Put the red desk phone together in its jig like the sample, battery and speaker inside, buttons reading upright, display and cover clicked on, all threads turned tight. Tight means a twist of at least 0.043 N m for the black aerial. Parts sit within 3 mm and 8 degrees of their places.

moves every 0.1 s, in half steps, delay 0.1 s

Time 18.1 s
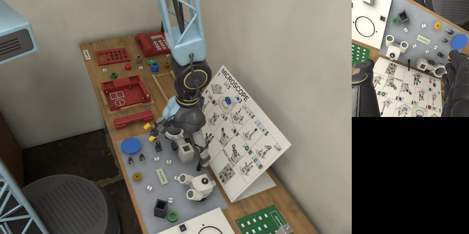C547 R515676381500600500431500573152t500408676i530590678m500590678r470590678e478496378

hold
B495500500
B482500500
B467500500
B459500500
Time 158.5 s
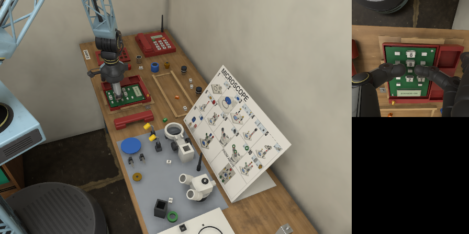C547 R448722490498600502467497594016t500479658i530610668m500518661r470609668e435549437

R587460459482552511500i500512492m500501499r500511492
R600470453481560515500i500509493r500510493
R603476449480564517500i500505495r500506495
R605480448482564518500
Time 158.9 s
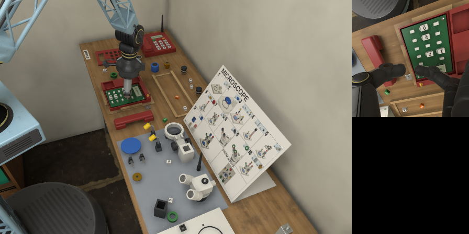C547 R467715480487599492508509599017t500479658i530621661m500519660r470622659e443551428

R605486448484564520500i500505496r500502498
R605490448485564523500i500505496
R601500449489560522500r500501499
R591512454494554521500i500503497e564558461
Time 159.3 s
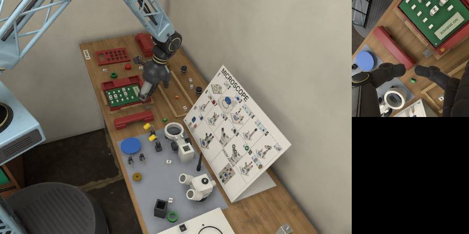C547 R488713469468595492548523584017t500479658i530623658m500519660r470624657e455560421

R567524466495540515500e557556469
R542536479497524510500
R517532491499512504500
hold
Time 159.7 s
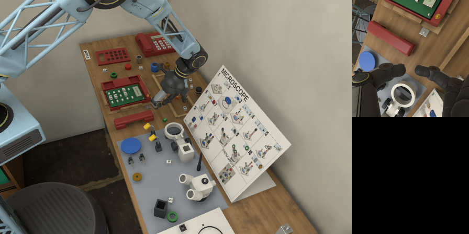C547 R498719464459591498563530572017t500479658i530624657m500519660r470625657e464570416

R501502498
hold
hold
R500502500
R500508500
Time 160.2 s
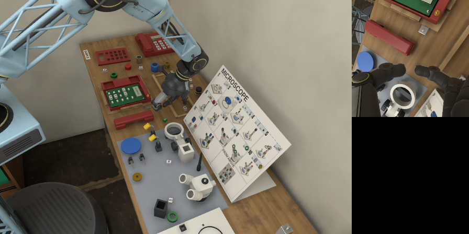C547 R498719464459591498563529572017t500479658i530625657m500519660r470625657e464570416

R498512499
R498512499
R498510499
R498512499
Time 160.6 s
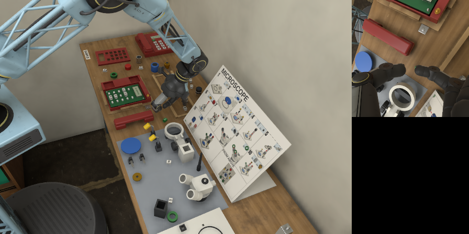C547 R498721463459591498563529572017t500479658i530625657m500519660r470625657e465571417

R500512500
R500512500
R500510500
R500512500
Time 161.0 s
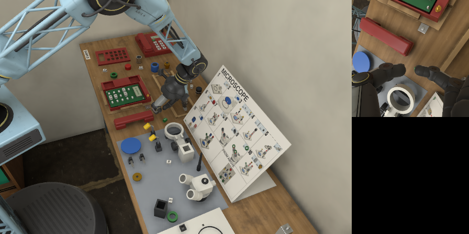C547 R498724463459591498563530572017t500479658i530625657m500519660r470625657e466573417

R500512500
R500500500
hold
Rr500498502
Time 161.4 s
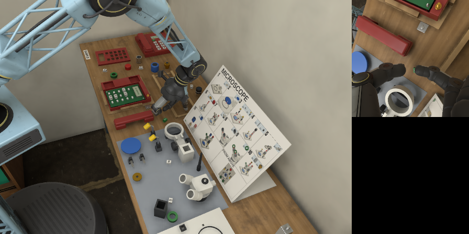C547 R498725463460592499563529572017t500479658i530625657m500519660r470626656e466573417

Rr500499501
hold
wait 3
R500504500
R498506501r500499501
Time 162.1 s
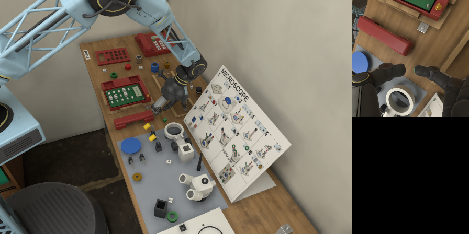C547 R498725463460592498563529572017t500479658i530625657m500519660r470625657e467573417

R493506504
R487504509
R483502514
R481502515r500497503
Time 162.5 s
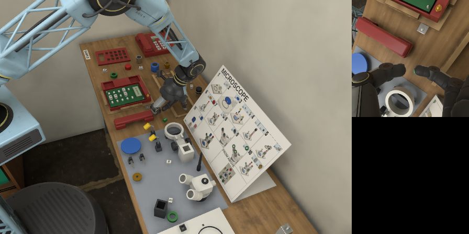C547 R497725465460592499564528572017t500479658i530625657m500519660r470627655e466572418

R480502517
R478502517
R479504515r500496503
R479504515r500496503
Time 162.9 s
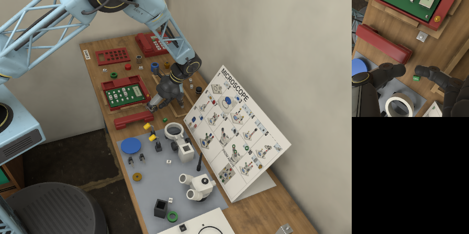C547 R493725468461592499564528572017t500479658i530625657m500519660r470626656e465571420

R481504515
R483504514
R485504510r500496504
R490502505r500495504
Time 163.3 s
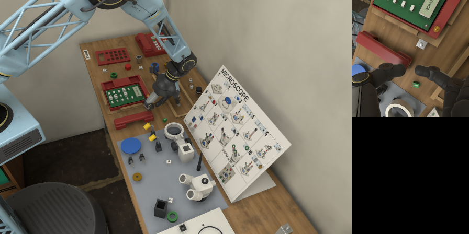C547 R489725471461592499564528572017t500479658i530625657m500519660r470625656e464570421

R495502503r500495504
Rr500496504
Rr500495504
R500500500500500500500t500499500m500501500r500496503
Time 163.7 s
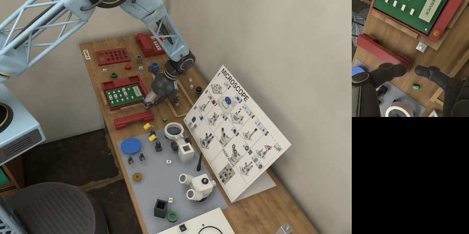C547 R489725472461592499564528572017t500479658i530625657m500519660r470624657e463570422

R501482502499496502500m500502500r500498502
R503458503498490501500r500498502
R517448511500472494500t500499500m500501500r500502499
R531456524505448485500r500502498
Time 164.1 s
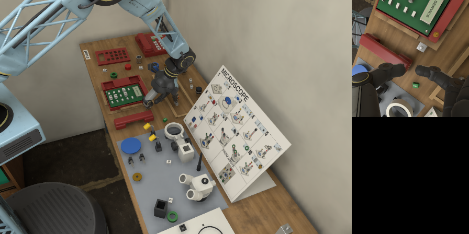C547 R489720472462593497560527575019t500478658i530625657m500520660r470621660e460566422

R539476530510434480500r500503497
R542498533513428479500
R543514530516428480500
R543522530518428482500
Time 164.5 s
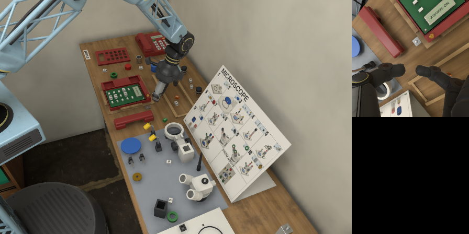C547 R498716478479597491521514597020t500478658i530625657m500520660r470624657e458565425

R544524528521430485500
R545524530525430487500
R544524528524432490500
R539524524523438494500e541540452
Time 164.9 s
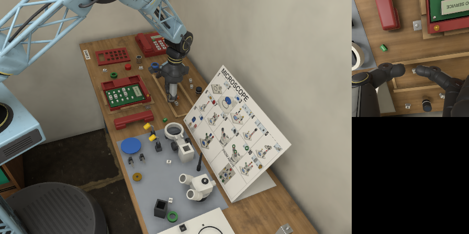C547 R508721484492600499470499595020t500478658i530625657m500520660r470624657e464571420

R532526520518452495500e541544454
R524528511515466498500e534540464
R512522508509480498500e520526481
R505510504504492499500e509510492
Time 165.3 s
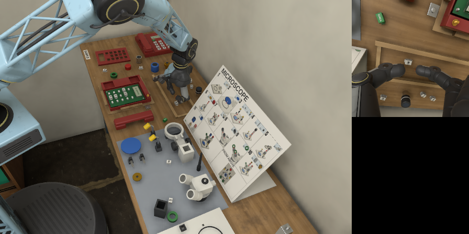C547 R514727488492599508441489580020t500478658i530625657m500520660r470624657e471579413

R502500501
hold
hold
R500506500
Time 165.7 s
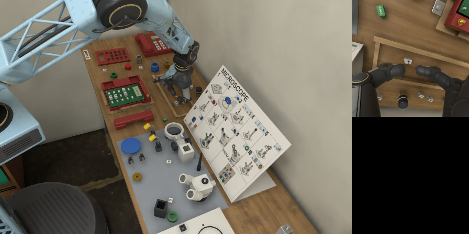C547 R514727489493599509440489579020t500478658i530625657m500520660r470624657e471579412

R500516500502498501500
R499524502
R500526500502498501500
R499522502
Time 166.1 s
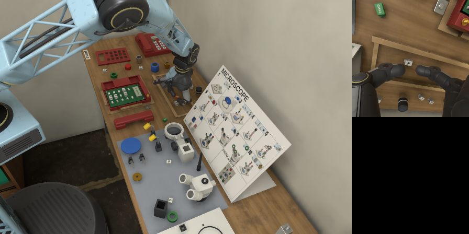C547 R514731489492599509439488578020t500478658i530625657m500520660r470624657e473582413

R500520500
R500518500
R500518500
R501512498
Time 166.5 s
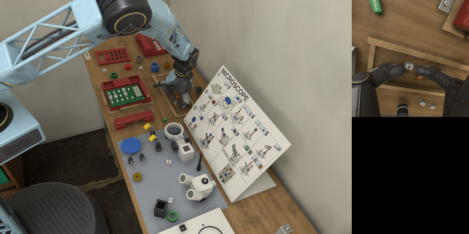C547 R514735489492599510439487578020t500478658i530625657m500520660r470624657e475585413

hold
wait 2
Rt500501500m500499500
Rt500504500m500496500
Rt500505500m500495500
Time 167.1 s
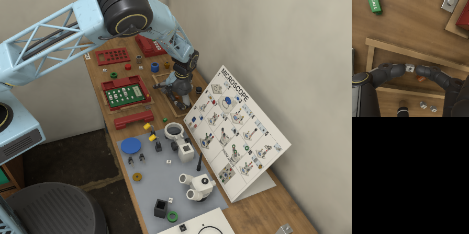C547 R514736489492599510439488578019t500478658i530625657m500520660r470624657e475585413

Rm500495500
Rt500504500m500495500
Rt500503500m500495500
Rt500499499i500499501m500498499r500499501
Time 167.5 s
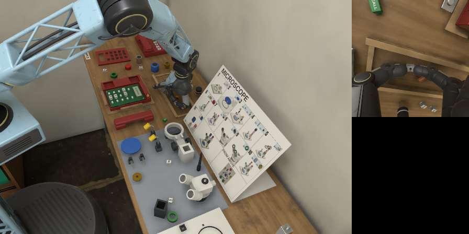C547 R514736489492599510439488578010t500482658i530625657m500516661r470624657e475585413

Rt500499499i500496504r500496504
Ri500494505r500495505
Rt500502499m500497499r500493505
Ri500497502r500498502
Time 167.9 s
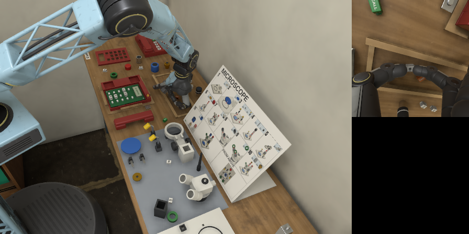C547 R514736489492599510439488578010t500481658i530620661m500515660r470621660e475585413

Ri500497502r500499501
Rt500502500r500498502
Rr500499500
R494482500502506501500i500497502
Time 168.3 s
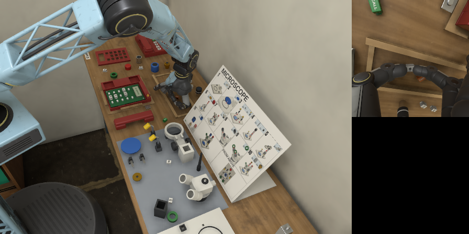C547 R514736489492599510439488578010t500482658i530617663m500515660r470618663e475585413

R485458502500516500500t500502499i500496503m500496498r500500499
R470448502500536500500i500496503r500502498
R453458505498558499500i500497503r500503498
R443470504498570499500
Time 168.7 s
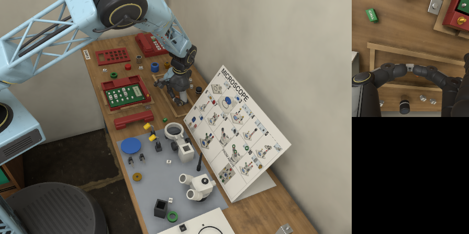C547 R510728489494599511454487588010t500482658i530613666m500514660r470613667e467574416

R440476505498574499500
R441478503498576499500i500500499
R441478503498576501500i500502498
R438480505498576501500i500501499
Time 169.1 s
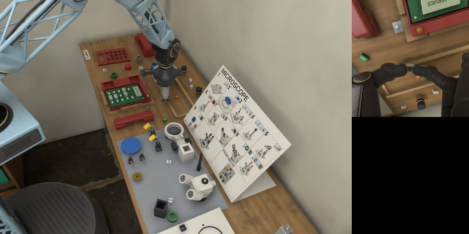C547 R498723490501599512507488599010t500482658i530612667m500514660r470616664e453560428

R438484505498576501500i500498501
R440488505498574501500
R442490506498572501500
R442492506498572501500
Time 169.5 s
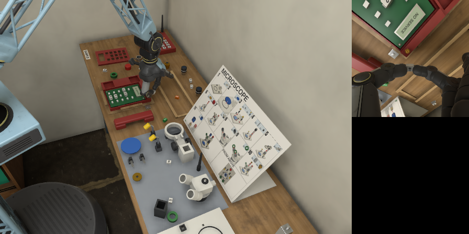C547 R485720491506599509558489581010t500482658i530610668m500514660r470617664e437552441

R444494506498572501500
R442496506498572501500
R442496506498574501500
R440498505499574502500
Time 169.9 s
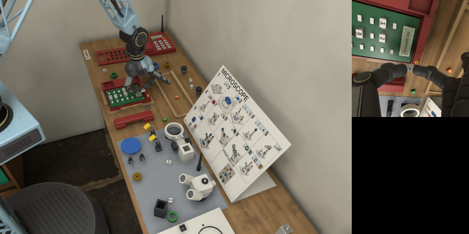C547 R473719492508600504591491540010t500482658i530610668m500514660r470617664e422548453

R440500505499574502500
R442500506499576502500
R440498505499576502500
R440498505499576502500
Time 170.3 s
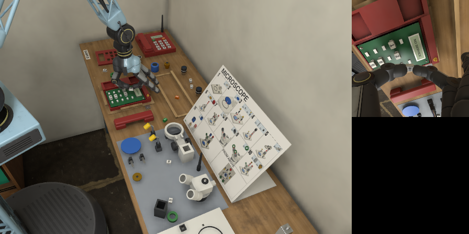C547 R461719493508600499599492486010t500482658i530610668m500514660r470617664e408547462

R443500504499574502500
R442500506499574502500
R442500506499574502500
R443506504499572502500
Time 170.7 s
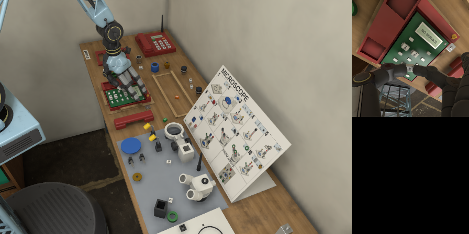C547 R449718494505600496576493436010t500482658i530610668m500514660r470617664e395547469

R449518504499566502500
R462530503499552502500
R475538501500534500500
R487532500500518500500
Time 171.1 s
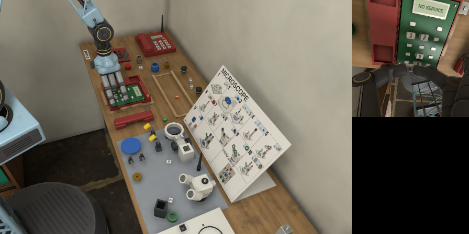C547 R439723495503600494542494409010t500482658i530610668m500514660r470617664e389551475

R494516500
hold
hold
hold
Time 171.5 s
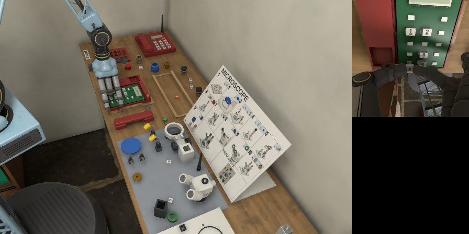C547 R438726495502600494537494407010t500482658i530610668m500514660r470617664e390552477

R502502501t500503499
R504504501500496500500i500499501r500499500
R506508502
R504510501i500498501r500499500
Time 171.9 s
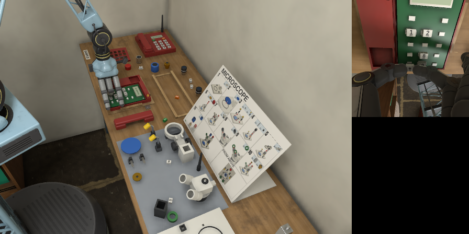C547 R438727495502600494539494408009t500482658i530610668m500515660r470613667e390553477

R502510501
R500510500
R498508499
hold
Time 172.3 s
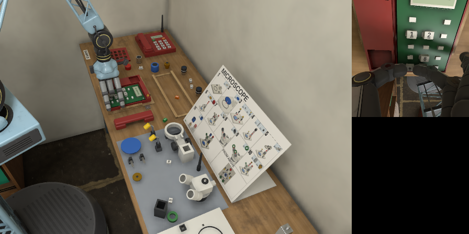C547 R438729495502600494539494408009t500482658i530608669m500514660r470609669e392554478

R500500500
hold
hold
hold
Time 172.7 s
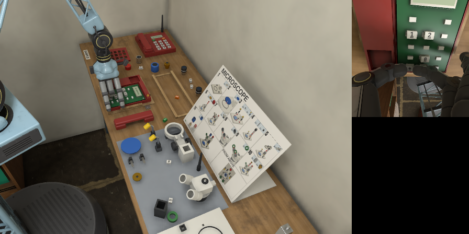C547 R438729495502600494539494408009t500482658i530608669m500514660r470609669e392554478

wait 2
Rr500505496
Rt500501499m500498499r500503498
R500498500t500499500m500501500r500501500
hold
Rt500499500
Rt500499500i500506496m500502500r500506496
Ri500511493m500502500r500510492
